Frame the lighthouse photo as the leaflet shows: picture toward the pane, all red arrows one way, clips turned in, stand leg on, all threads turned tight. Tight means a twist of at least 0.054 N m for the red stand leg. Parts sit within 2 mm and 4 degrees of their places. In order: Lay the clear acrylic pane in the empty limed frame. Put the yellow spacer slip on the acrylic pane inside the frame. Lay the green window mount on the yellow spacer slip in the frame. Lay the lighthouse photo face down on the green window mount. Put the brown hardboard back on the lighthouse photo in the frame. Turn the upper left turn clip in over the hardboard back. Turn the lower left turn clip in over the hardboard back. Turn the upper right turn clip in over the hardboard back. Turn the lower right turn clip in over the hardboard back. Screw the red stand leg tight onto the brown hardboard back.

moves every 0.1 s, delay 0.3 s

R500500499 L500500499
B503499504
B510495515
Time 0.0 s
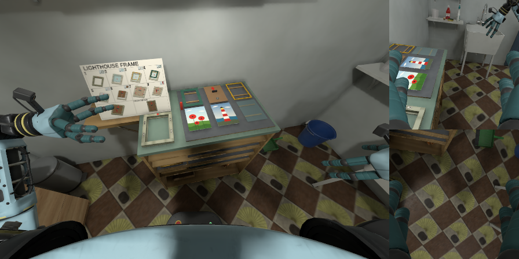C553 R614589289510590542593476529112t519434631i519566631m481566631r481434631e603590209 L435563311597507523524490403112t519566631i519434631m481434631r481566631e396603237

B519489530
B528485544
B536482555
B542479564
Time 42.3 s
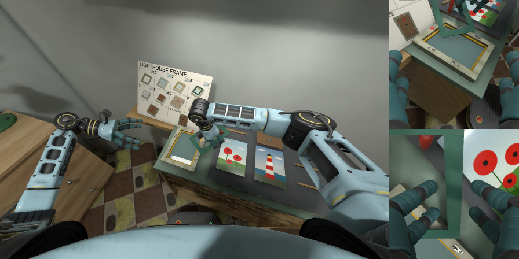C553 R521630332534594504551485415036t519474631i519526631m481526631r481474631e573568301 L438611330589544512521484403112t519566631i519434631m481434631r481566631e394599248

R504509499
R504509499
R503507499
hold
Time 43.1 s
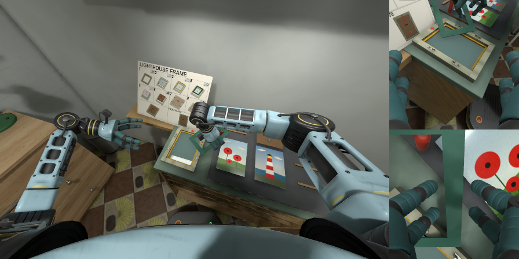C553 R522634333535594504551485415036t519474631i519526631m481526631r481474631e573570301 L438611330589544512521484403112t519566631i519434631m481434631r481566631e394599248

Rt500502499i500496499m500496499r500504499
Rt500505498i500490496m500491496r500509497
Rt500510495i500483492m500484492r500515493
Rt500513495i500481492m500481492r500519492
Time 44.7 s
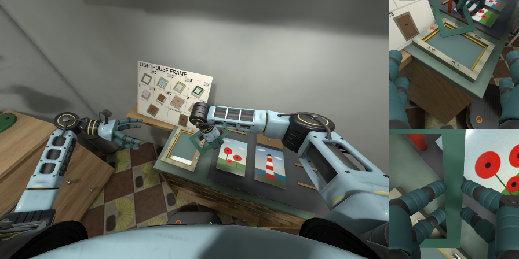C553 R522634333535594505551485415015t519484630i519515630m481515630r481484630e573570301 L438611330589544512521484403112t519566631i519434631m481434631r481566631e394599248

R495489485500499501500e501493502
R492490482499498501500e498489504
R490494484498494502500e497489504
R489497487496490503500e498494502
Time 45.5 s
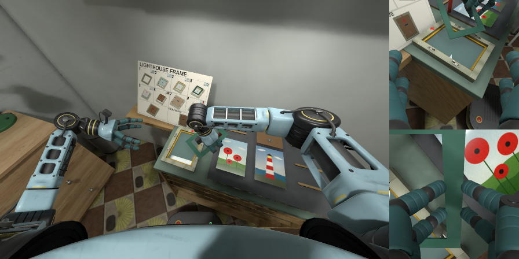C553 R519629326533594505556485419015t519484630i519515630m481515630r481484630e573566302 L438611330589544512521484403112t519566631i519434631m481434631r481566631e394599248

R491502497496485505500
R491502498496485505500
R490503499496486505500
R490503500496486505500
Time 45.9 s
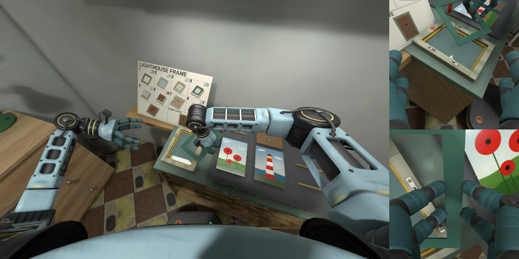C553 R515630324526596505570484430015t519484630i519515630m481515630r481484630e573566302 L438611330589544512521484403112t519566631i519434631m481434631r481566631e394599248

R488503501496486505500
R487503502496486505500
R485504504496486505500
R484505506496487505500
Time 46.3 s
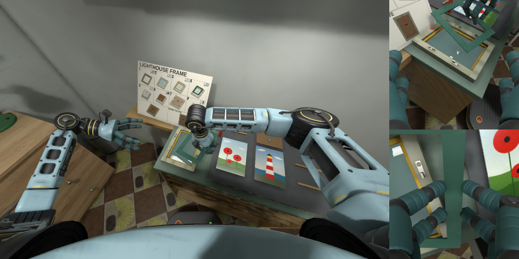C553 R511631324520598504582485445015t519484630i519515630m481515630r481484630e573566302 L438611330589544512521484403112t519566631i519434631m481434631r481566631e394599248

R484505507497490504500
R486504507498493503500
R489503506
R493502504500498501500
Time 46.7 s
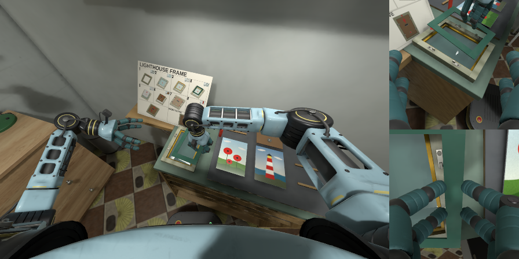C553 R505633325514599501591487460015t519484630i519515630m481515630r481484630e570567302 L438611330589544512521484403112t519566631i519434631m481434631r481566631e394599248

hold
hold
hold
R500504499501500500500
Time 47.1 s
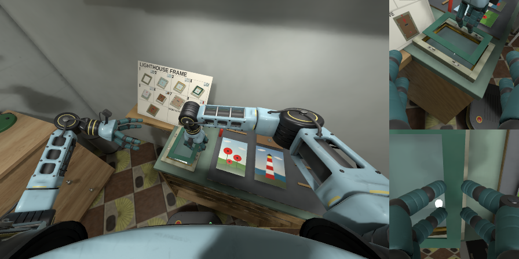C553 R501634328512599500593489466015t519484630i519515630m481515630r481484630e566568303 L438611330589544512521484403112t519566631i519434631m481434631r481566631e394599247

R499508499
R499510499
R500509499
R500507499
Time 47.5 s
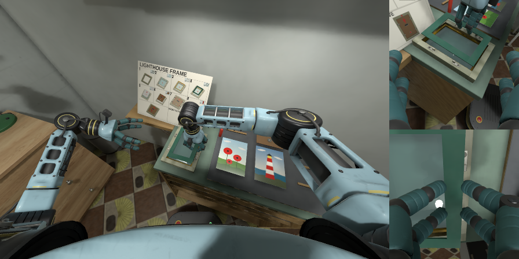C553 R500635328512599500594489467015t519484630i519515630m481515630r481484630e565568303 L438611330589544512521484403112t519566631i519434631m481434631r481566631e394599248

R499504498
R498502498
R498501497
R499502498
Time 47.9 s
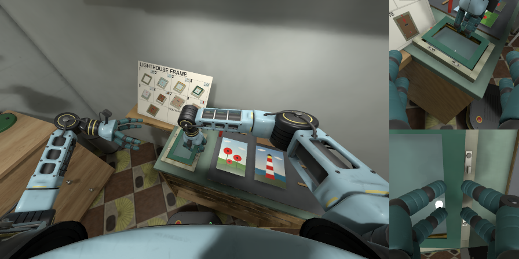C553 R500638328512599501594489467015t519484630i519515630m481515630r481484630e564569302 L438611330589544512521484403112t519566631i519434631m481434631r481566631e394599247

R500502499499500501500
R501503500498500501500
R501504500497500501500t500509497i500487495m500487495r500514494
Rt500503499i500495498m500496498r500505498
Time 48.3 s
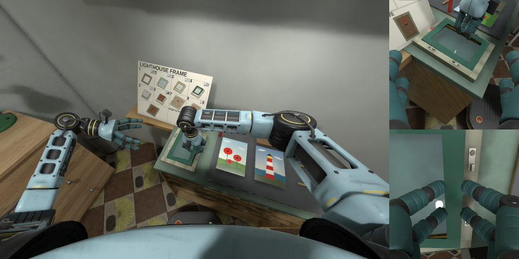C553 R499639328512599501594489467015t519484630i519515631m481515630r481484630e563570302 L438611330589544512521484403112t519566631i519434631m481434631r481566631e394599248

Rt500499500i500501500m500501500r500499500
Rt500496500i500503500m500503500r500496500
R501500499500500501500t500494500i500504500m500504500r500495500
Rt500490501i500509500m500509500r500490501
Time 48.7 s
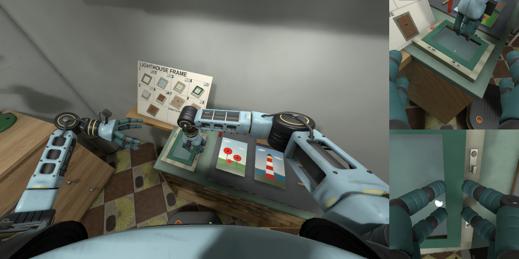C553 R499640328511599498594489467016t519484630i519517631m481516631r481484630e563571302 L438611330589544512521484403112t519566631i519434631m481434631r481566631e394599248

Rt500493501r500493501
hold
Ri500502500r500498500
hold
